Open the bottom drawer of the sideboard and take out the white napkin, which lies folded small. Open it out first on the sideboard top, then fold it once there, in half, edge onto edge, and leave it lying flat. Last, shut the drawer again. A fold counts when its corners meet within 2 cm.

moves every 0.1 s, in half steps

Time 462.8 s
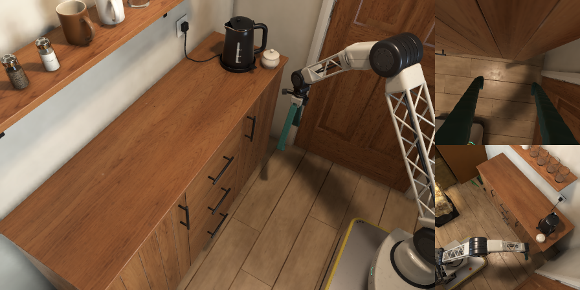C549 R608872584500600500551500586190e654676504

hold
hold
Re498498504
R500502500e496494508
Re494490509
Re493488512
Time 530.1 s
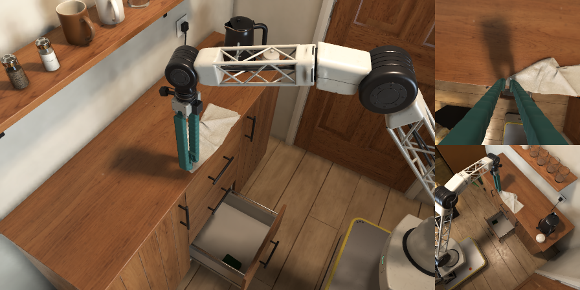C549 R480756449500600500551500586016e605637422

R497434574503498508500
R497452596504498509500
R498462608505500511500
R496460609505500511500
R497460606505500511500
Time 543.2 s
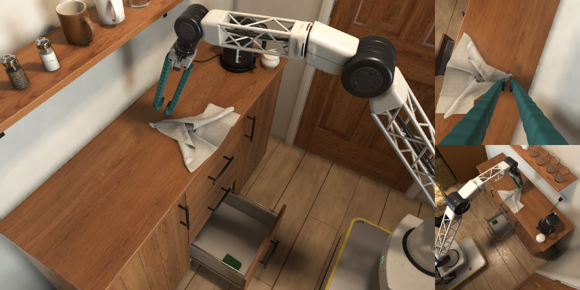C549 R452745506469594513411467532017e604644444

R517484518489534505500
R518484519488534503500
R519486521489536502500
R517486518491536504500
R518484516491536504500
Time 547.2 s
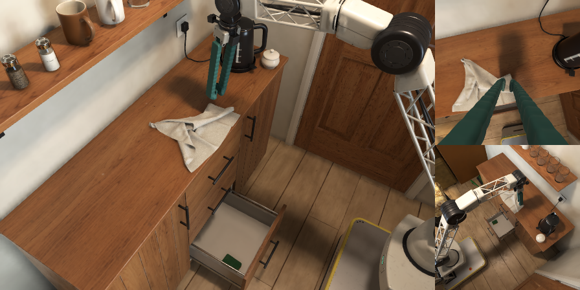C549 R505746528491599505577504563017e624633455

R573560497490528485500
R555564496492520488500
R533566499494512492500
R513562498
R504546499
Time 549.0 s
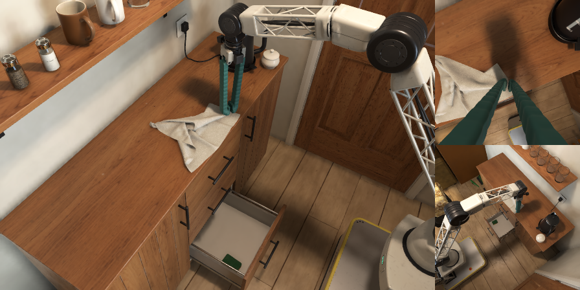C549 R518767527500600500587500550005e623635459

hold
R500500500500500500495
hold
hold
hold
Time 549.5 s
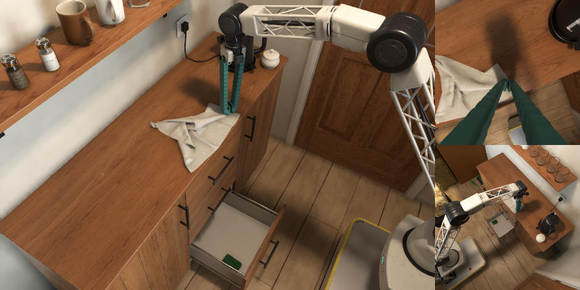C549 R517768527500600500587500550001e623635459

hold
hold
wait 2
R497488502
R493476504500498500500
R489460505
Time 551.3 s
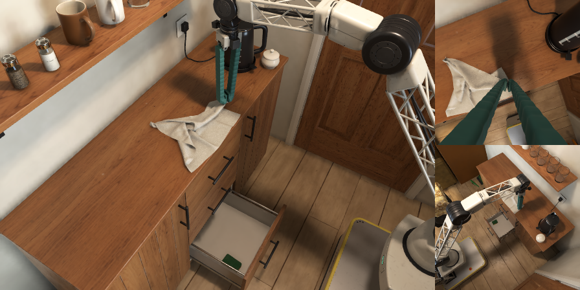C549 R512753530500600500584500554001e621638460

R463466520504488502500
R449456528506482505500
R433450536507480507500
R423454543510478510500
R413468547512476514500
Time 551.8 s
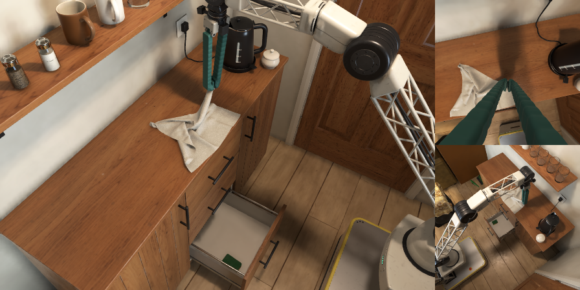C549 R496741539494600505574501567001e612647464

R408478550516476516500
R404492551517476518500
R404504551516476520500
R407516551516478520500
R408526550515478522500
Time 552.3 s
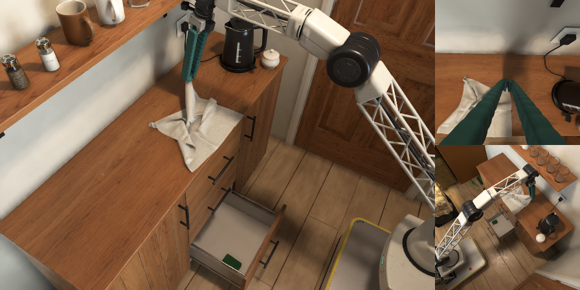C549 R472742552478597515558500581001e603657468

R412538545513478520500
R418548543512480518500
R425554539510482518500
R430556536507484514500
R438558530506486513500
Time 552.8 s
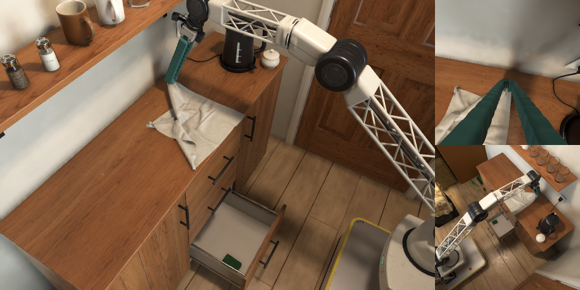C549 R451755562464592517543500590001e598666474

R448556526505488511500
R460542520504490509500
R475530512503494508500
R487516506
hold
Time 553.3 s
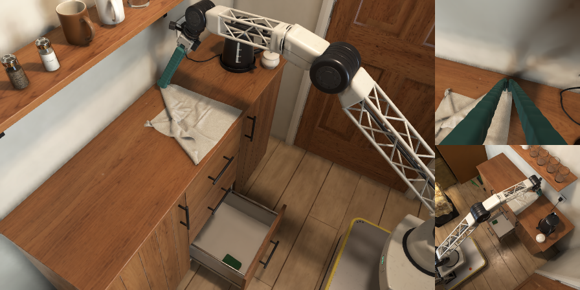C549 R444763566458589517538500593001e595671477

hold
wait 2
R503498501500500500540
R503496501500500500540
R502494499500500500540
R503492498500500500540
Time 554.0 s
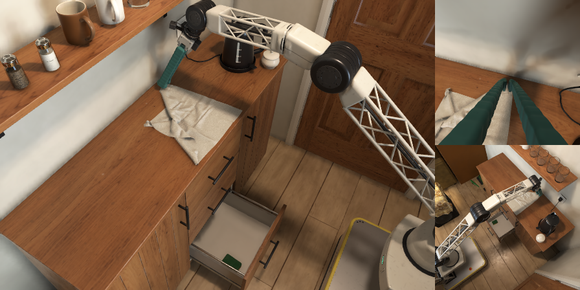C549 R444763566458589517538500592011e596670477

R509480496500500500540
R516464492500500500540
R526444478499500498540
R532430459499500498540
R532434433498502497540
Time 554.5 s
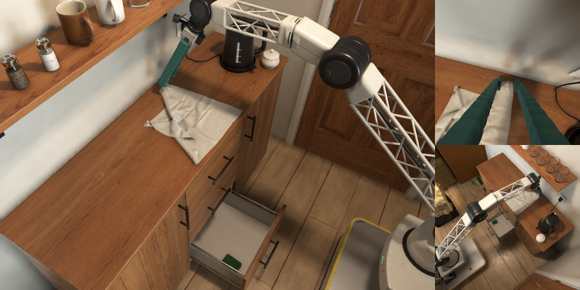C549 R449752561458589517538500592055e601662473

R527444412497504495540
R524454399496504493540
R522454398496504493537
R523456398494504492500
R522458398494504492500
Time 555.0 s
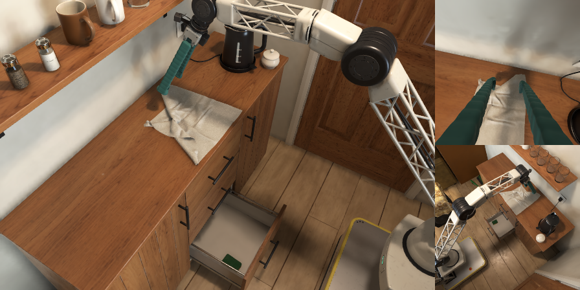C549 R456739535462591516542501591100e609645456

R523458398493504493500
R522456398494502495500
R522458401496502493500
R520460409496502493500
R515472429496502493500
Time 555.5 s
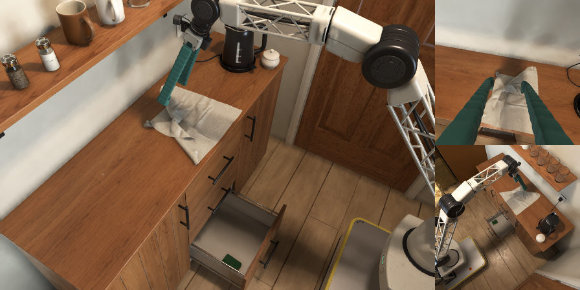C549 R461728509467593515545502589110e614635442

R512482453
R506492477
hold
hold
hold
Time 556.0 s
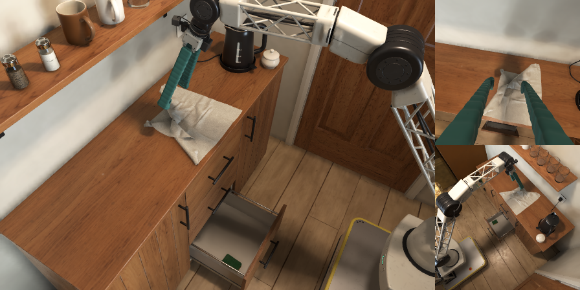C549 R463725503468594514545502589110e615634439

hold
R488512501499506498460
R478522503499510498460
R479522502499508498460
hold
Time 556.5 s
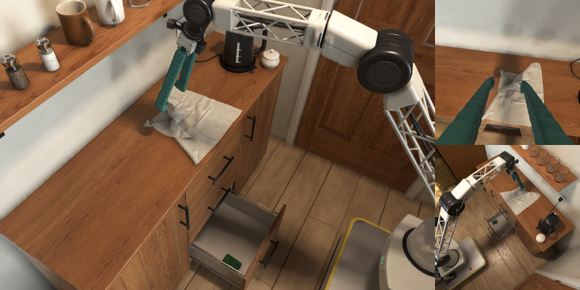C549 R460729503470594514550502587103e610638440

R500496500501500502460
R496506501500502500460
R471530503499512498460
R445558508499524496460
R431574508499530496460
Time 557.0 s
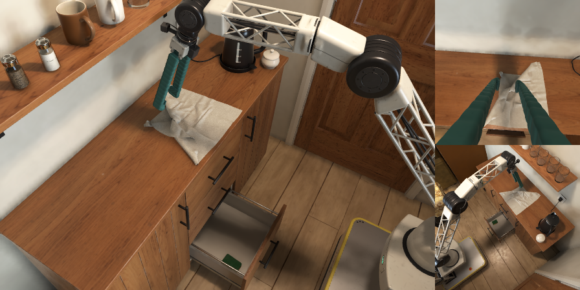C549 R454735504473595516557502582059e602645441

R429572509501530497460
R433574512502528499468
R436580509503526501500
R454578507503520501500
R473572504503512501500
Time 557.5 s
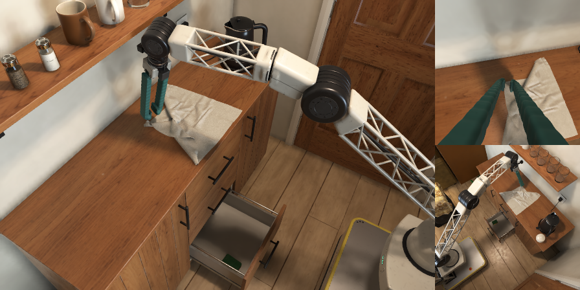C549 R438755506480595522575500566018e580670443

R489558502
R497546499
R500528500
hold
hold
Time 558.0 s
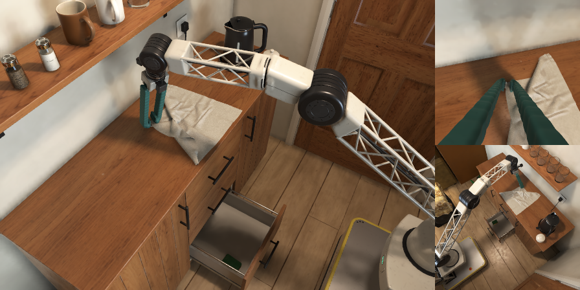C549 R436765506480595524577500564018e579670442

hold
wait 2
R500502500
R500504500
R500504500
R500504500
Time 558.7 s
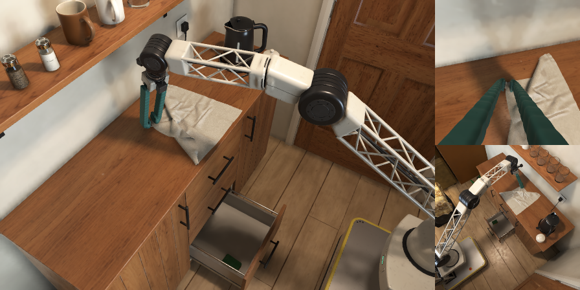C549 R436766506480595524577500564018e579670442

R500504500
R502504499
R503504501
R501504502
R500506500
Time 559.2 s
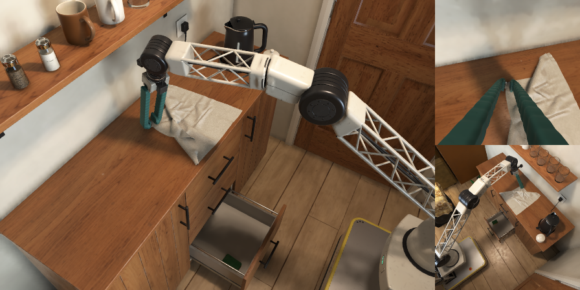C549 R436767506480595524577500564018e579670442

R500500500
hold
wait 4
R500500500500500500491
R500500500500500500491
R500500500500500500491
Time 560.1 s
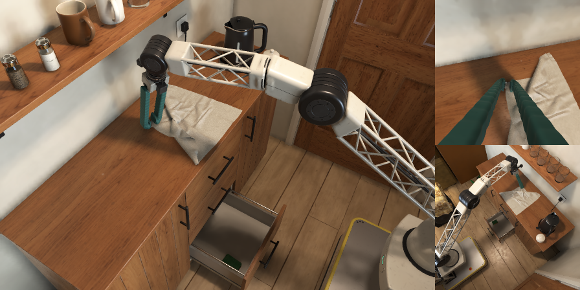C549 R436767506480595524577500564017e579670442

hold
R500500500500500500495
hold
hold
hold
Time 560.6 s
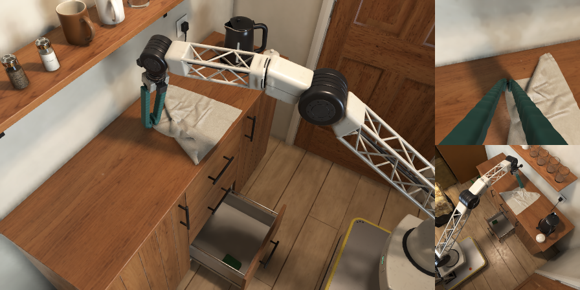C549 R436767506481595524577500564002e579670442

hold
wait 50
R498498501
R491486497502498503500
R481474493506494505500
R476460490507492507500
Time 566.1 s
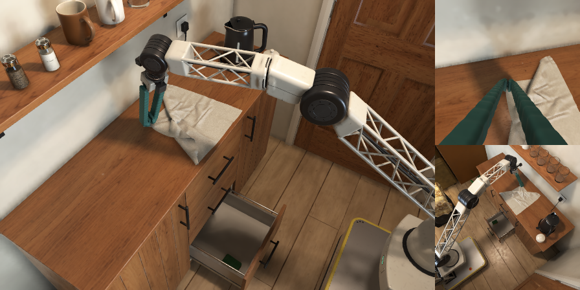C549 R433763505478594526575500566001e580669441

R474460491507492507495
R485472496
R494488499502496503500
hold
hold
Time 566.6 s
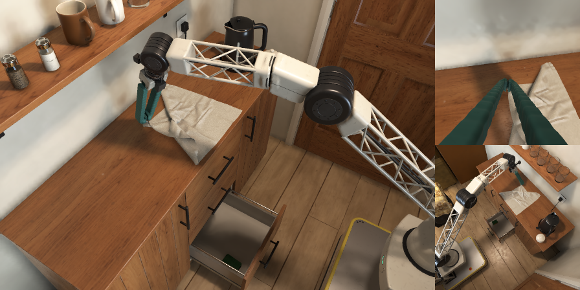C549 R431758504474593527572500569000e581666438

R500502500
hold
hold
R511502505498504497520
R520506508495508496500
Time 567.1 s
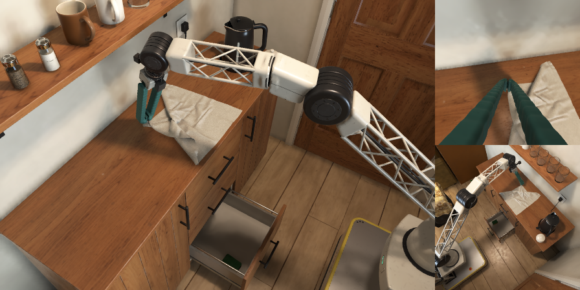C549 R432759505475593527574500568000e581666439

R529518511494508495500
R532522512493508493500
R523528509494506495500
R509528503498504497500
R502514499
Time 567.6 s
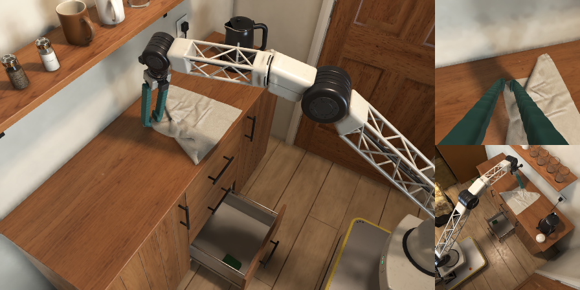C549 R437765507480595524577500564020e581668442

hold
hold
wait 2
R502500499
R503502501
R501504502
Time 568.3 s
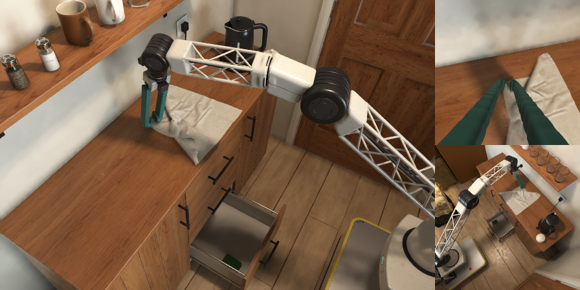C549 R437765507480595524577500564020e580669442

R498504501
R499504498
R500504500
R500504500
R500504500
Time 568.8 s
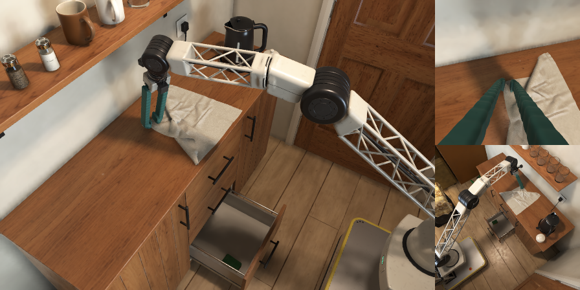C549 R437767507480595524577500564020e580669442

R500504500
R500500500
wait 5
R501502502498500501490
R501502502498500501490
R500504500498500501490
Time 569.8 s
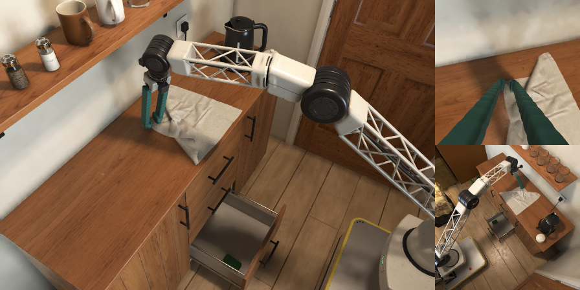C549 R437767507480595524577500564019e581668442

hold
R500502500500500500493
R500502500500500500495
hold
hold
hold
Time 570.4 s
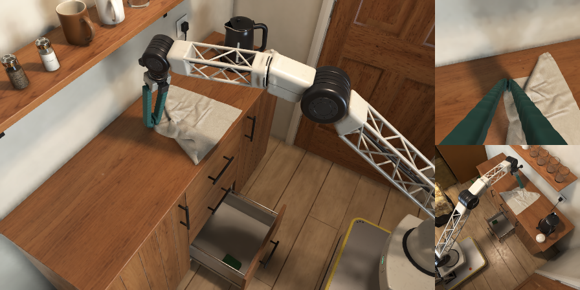C549 R437767507480595523577500564001e580669442

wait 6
R500496500500500500527
R500492500
R503490501496500498500
R507492500493500493500
R513500501489500491500
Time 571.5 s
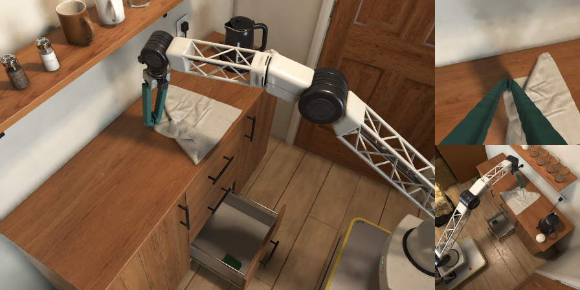C549 R438765507482596521577500564004e578672444

R513506498489500491500
R512506499493500493500
R504510499
R503506501
R500506500
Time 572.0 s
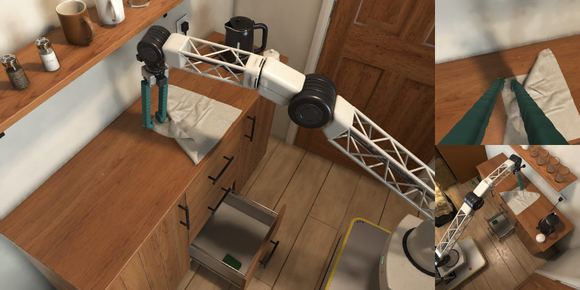C549 R440767507487598516577500564028e574680447

hold
R500502500
hold
hold
R500502500498500501490
R500502500498500501490
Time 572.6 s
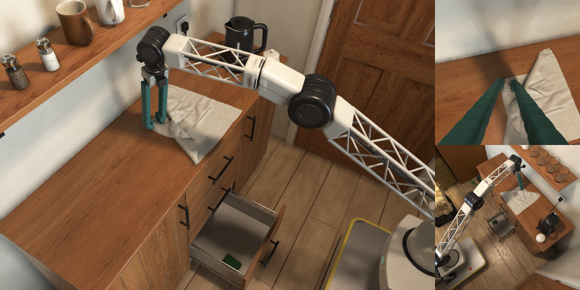C549 R440767506487598516577500564028e574680447

R500502500500500500490
R500502500
hold
R498502501500500500490
R498502501500500500491
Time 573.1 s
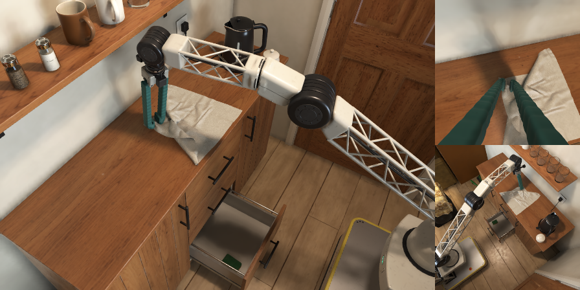C549 R440767507487598516577500564018e574681448

R500502500500500500491
R502502499498500501491
R500502500499500503494
hold
R500502500500500500500
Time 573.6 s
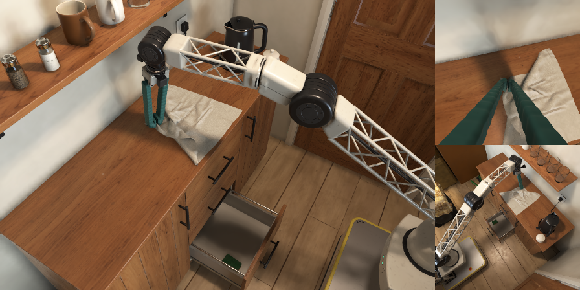C549 R440767507486598516577501564003e575679447

hold
hold
hold
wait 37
R491490497502498503500
R479476495506494505500
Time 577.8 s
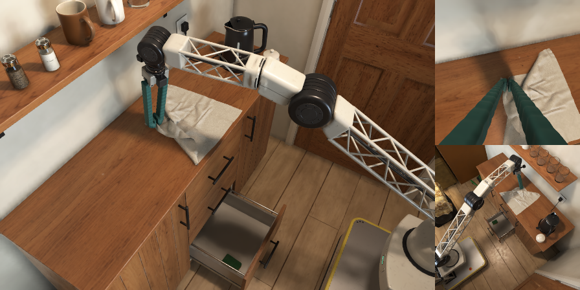C549 R439767507486598516577501564003e575679447

R465458488511488509500
R448452484515484514500
R430458475514480517500
R415478471515476519500
R412498470514474517500
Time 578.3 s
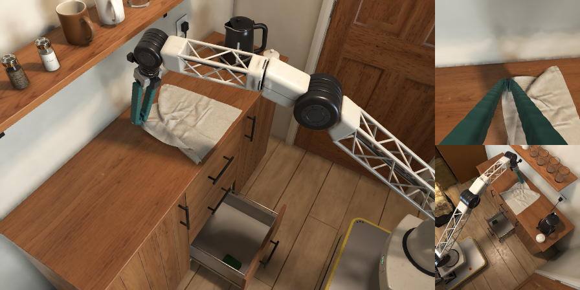C549 R424758501472593523566501576003e576674440

R421506469511474517500
R429520473510476515500
R441524477506480513500
R454520485504484509500
R467518491503488508500
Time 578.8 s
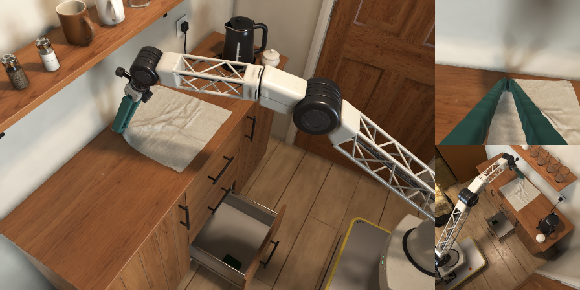C549 R407762495459588524550500587003e574674436

R484508494
hold
R500500500
hold
hold
R500498500500500500540
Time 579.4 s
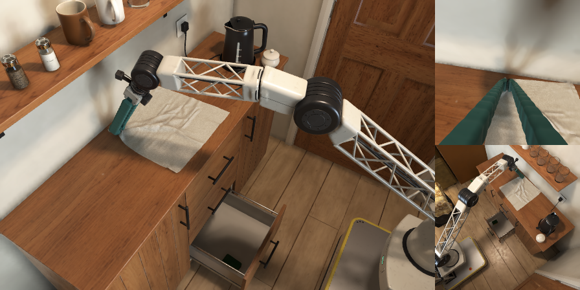C549 R405764494456587523547500588003e575673436

R502496499500500500540
R503494498500500500540
R504490499500500500540
R509480496500500500540
R519466492500500500540
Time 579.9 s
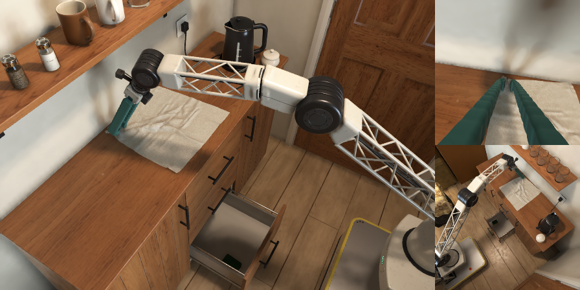C549 R406761494456587523547500588025e576672435

R537444490500500500540
R556434493498498497540
R577432503496498493540
R589444514494498492540
R598450520495500489540
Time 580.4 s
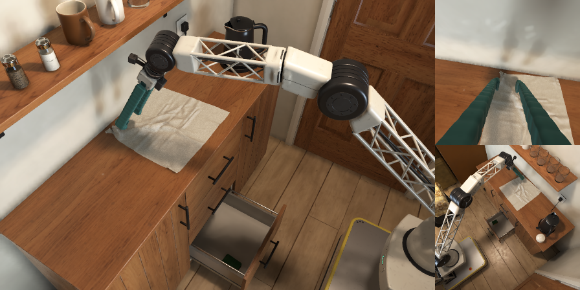C549 R421746494458588521546501589070e590655435

R602448522495500489540
R601452524494498487540
R602452525494498487540
R599454522492500488533
R601450524492500488500
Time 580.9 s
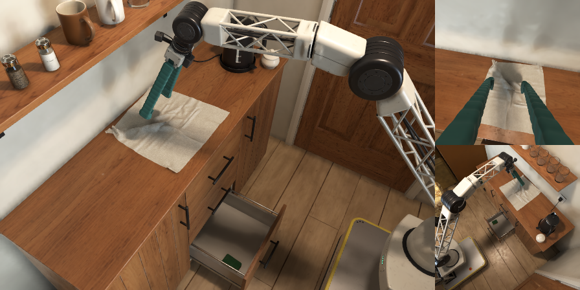C549 R448733500464592517546502589115e607640438

R598454523492500488500
R589460521494500487500
R569466516496500491500
R546480510497502492500
R523490506
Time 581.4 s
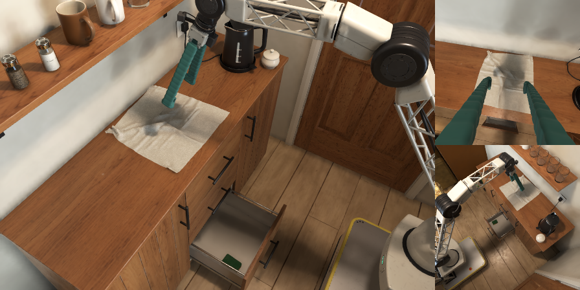C549 R469723504470595512546503589130e618632440

hold
R500502500
hold
hold
R498508487499500498460
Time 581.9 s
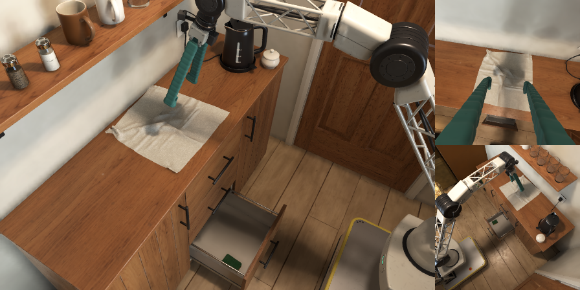C549 R470723505472595512546502589130e617632440

R498514475498500497460
R498512479498500497460
R499506488
R499520470495500496500
R496538440492502491460
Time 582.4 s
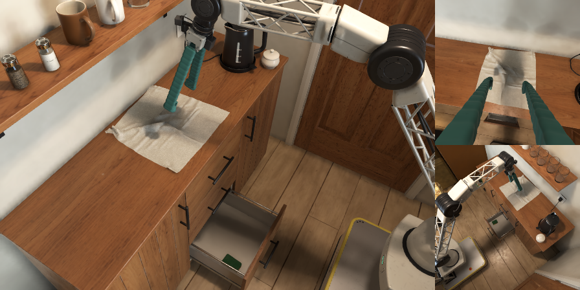C549 R469726499474596510546503589116e615634439

R492552421491502487460
R492554414493502486460
R491556412493502486460
R493556411492502484460
R492558414492502484460
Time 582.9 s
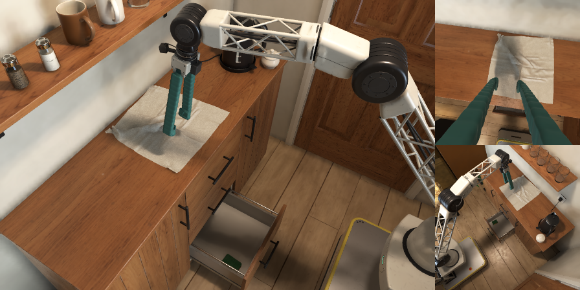C549 R467741476487599505549502587071e604641433

R491558412492502484460
R493556418493502486460
R494562427494502487465
R497562449496500491500
R497562471497500495500
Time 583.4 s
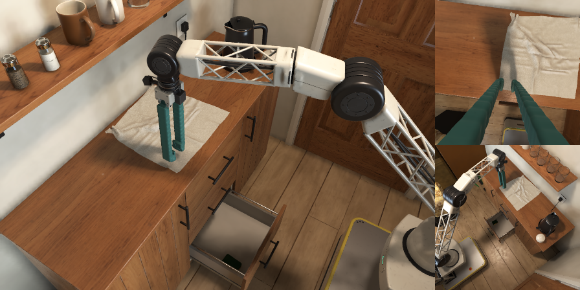C549 R465755457498600501550500586030e592650426

R499554488
R501540494
R500520500
R500506500500500500500
hold
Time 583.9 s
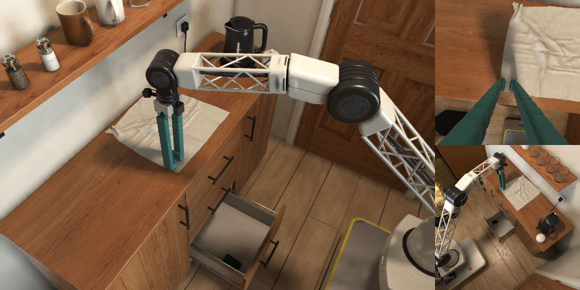C549 R465766455500600500550500586018e590652426

hold
hold
R500500500
R500502500
R500504500
R501504502
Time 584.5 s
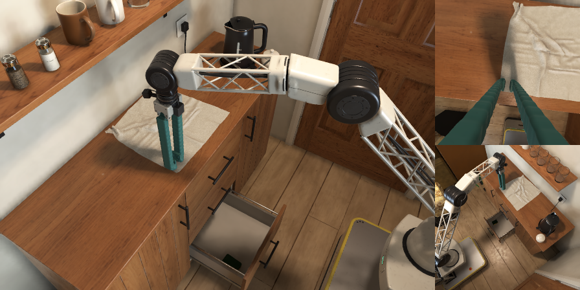C549 R465767455500600500550500586018e590652426

R501504502
R500504500
R500504500
R500504500
R500504500
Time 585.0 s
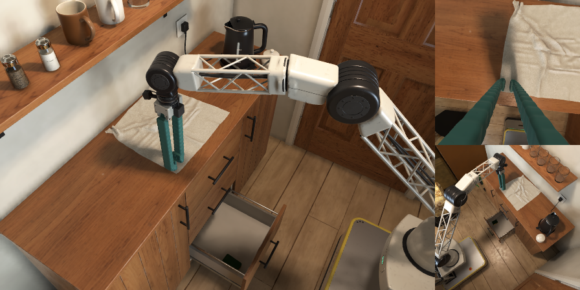C549 R465768455500600500550500586018e590652426

R500504500
R500500500
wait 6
R502500496
R503502491
R504502485
R508502480
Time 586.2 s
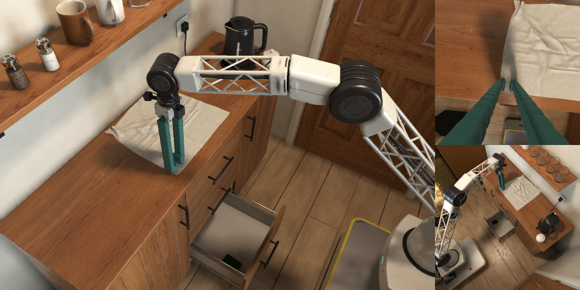C549 R466768453500600500551500586018e591651425

R510502476
R513502472
R511502471
R511502471
R509502474
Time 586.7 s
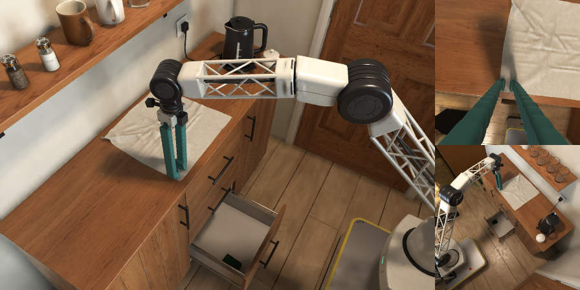C549 R469768445500600500550500586018e594647421

R510502476
R508502480
R504502485
R503502493
hold
